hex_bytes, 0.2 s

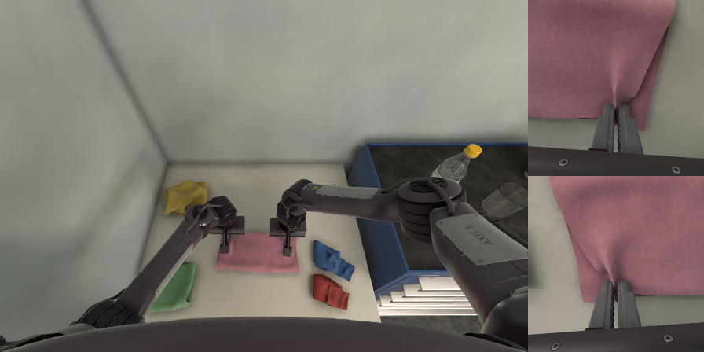R 74 822 324, 0 100 8, -100 -1 3, 4. L -116 821 332, 0 100 7, -100 0 2, 4. Base. Head 0 54. Camera 1642, 0 82 58, 100 0 0

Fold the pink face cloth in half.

7FD7F57F3801802801D32800807804800800800D3C800800800800800
